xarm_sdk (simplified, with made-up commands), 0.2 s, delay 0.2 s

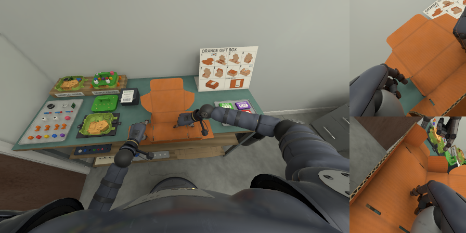R 478 -100 13, 22 -2 -98, 6 100 -1, 71, tips 16 -11 122, 15 105 124, 6 44 74, -10 40 66, -21 39 60. L 450 120 75, 54 -15 -83, -80 22 -56, 52, tips 15 -1 124, 15 -91 125, 6 -44 74, -10 -40 66, -22 -39 60. Base. Head -6 56. Camera 118 -6 669, 56 -6 -83, -10 -99 0
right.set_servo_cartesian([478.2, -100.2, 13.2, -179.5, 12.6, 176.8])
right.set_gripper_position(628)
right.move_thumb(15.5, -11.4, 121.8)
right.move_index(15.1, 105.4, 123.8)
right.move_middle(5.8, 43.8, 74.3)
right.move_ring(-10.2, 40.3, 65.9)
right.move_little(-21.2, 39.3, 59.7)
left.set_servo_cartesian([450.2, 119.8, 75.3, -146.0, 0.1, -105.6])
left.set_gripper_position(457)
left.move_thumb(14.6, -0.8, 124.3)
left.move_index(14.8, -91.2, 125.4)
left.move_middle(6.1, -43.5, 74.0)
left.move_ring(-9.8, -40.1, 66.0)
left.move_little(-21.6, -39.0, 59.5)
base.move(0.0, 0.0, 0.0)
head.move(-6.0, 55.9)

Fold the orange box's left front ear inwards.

right.set_servo_cartesian([475.7, -105.0, 1.0, -178.1, 11.9, 177.1])
right.set_gripper_position(500)
right.move_thumb(18.2, -8.7, 123.2)
right.move_index(18.7, 91.5, 127.7)
right.move_middle(5.8, 43.7, 74.2)
right.move_ring(-10.3, 40.4, 66.6)
right.move_little(-20.8, 39.4, 59.4)
left.set_servo_cartesian([462.8, 71.8, 74.5, -149.3, -0.2, -105.7])
left.set_gripper_position(425)
left.move_thumb(14.6, -4.8, 124.3)
left.move_index(14.9, -91.3, 125.4)
left.move_middle(6.1, -43.4, 74.1)
left.move_ring(-9.9, -40.3, 65.9)
left.move_little(-21.4, -39.0, 59.6)
